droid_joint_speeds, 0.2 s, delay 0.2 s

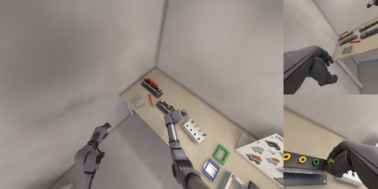R joints 6 -2 72 -39 -67 80, 469 -346 107, 2 1 -100, 37 -93 0, 18, tips 16 32 124, 22 63 125, 5 67 125, -12 42 56, -28 40 52. L joints -38 9 127 22 -33 -18, 325 256 209, 33 -9 -94, -91 24 -34, 38, tips 15 -20 125, 23 -73 125, 5 -73 125, -11 -40 66, -27 -37 59. Torso joints 723. Base. Head 0 62. Camera 225 0 968, 47 0 -88, 0 -100 0

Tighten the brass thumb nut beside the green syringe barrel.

[0.80, 0.07, -1.09, 0.64, -0.88, 1.83, 0.97, 0.000, 0.000, 0.000, 0.000, 0.000, 0.000, 0.000, 0.000, 0.000, 0.000, 0.000, 0.000, 0.000, 0.000, 0.000, 0.00, 0.01, 0.00, 0.00, 0.00, 0.01, 0.61, 0.000, 0.000, 0.000, 0.000, 0.000, 0.000, 0.000, 0.000, 0.000, 0.000, 0.000, 0.000, 0.000, 0.000, 0.000, 0.000, 0.000, 0.000, 0.00, 0.00, 0.00]
